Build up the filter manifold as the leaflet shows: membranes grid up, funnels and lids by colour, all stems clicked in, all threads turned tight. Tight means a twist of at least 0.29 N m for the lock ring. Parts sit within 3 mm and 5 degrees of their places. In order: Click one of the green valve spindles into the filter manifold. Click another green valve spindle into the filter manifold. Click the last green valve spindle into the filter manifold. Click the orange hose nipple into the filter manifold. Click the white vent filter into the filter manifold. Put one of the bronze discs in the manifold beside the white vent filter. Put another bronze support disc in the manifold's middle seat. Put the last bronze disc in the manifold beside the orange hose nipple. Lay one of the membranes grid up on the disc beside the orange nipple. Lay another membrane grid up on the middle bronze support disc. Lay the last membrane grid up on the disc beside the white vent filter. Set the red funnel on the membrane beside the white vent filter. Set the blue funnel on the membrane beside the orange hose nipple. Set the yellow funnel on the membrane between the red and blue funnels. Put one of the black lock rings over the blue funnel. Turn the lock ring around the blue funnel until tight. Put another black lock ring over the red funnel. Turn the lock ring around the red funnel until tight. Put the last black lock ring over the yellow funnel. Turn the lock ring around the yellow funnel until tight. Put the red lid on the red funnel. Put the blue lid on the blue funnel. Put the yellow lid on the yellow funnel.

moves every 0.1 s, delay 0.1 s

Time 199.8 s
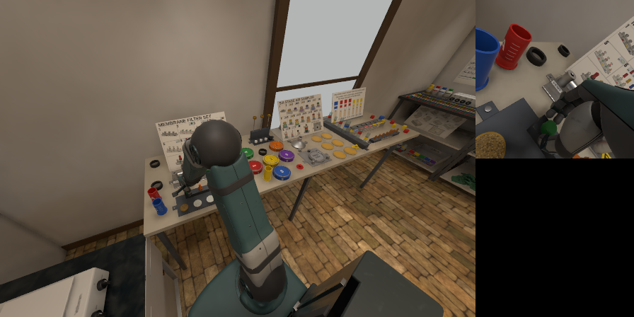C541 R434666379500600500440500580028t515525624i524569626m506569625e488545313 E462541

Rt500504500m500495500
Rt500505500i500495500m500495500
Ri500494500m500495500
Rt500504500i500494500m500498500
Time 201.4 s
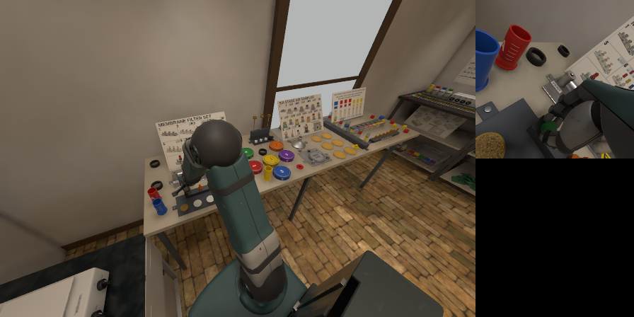C541 R434664378500600500440500580013t516532624i524559625m506561625e489544312 E462541

R496456519500502500500
R492463534500503500500
R490476545500504500500
R490495547500504500500
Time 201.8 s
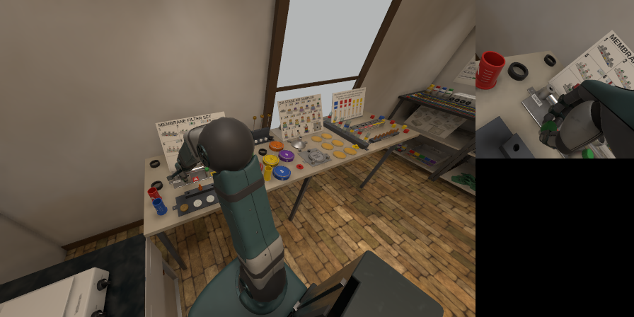C541 R432646387500600500442500581013t516532624i524559625m506561625e493541308 E462541

R492509542500503500500
R496521525
R499526509
R501518501
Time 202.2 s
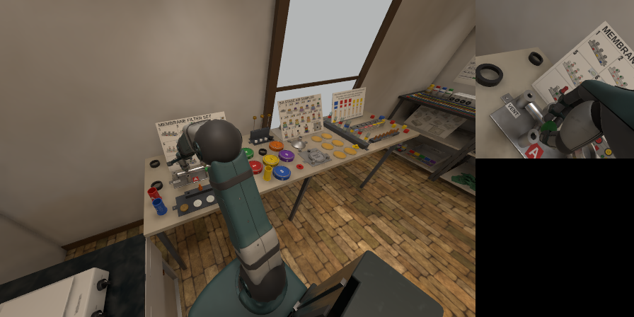C541 R428649403500600499445501584013t516532624i524559625m506561625e488548319 E462541

hold
hold
R500500500
hold
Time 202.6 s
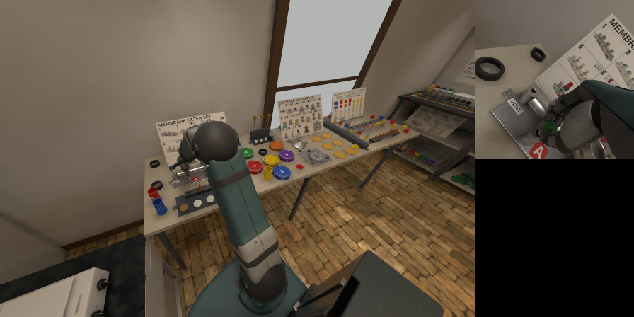C541 R428653403500600500445500584013t516532624i524559625m506561625e487549321 E462541

R500502500503500502500
R501503500505500503500
R502505498505500504500
R502506498505500504500
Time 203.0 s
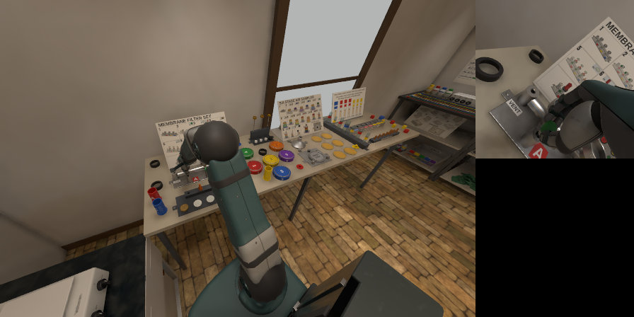C541 R428654404497600505445495584013t516532624i524559625m506561625e487549321 E462541

R501506498505500503500
R501505498504500502500
R501504499
hold
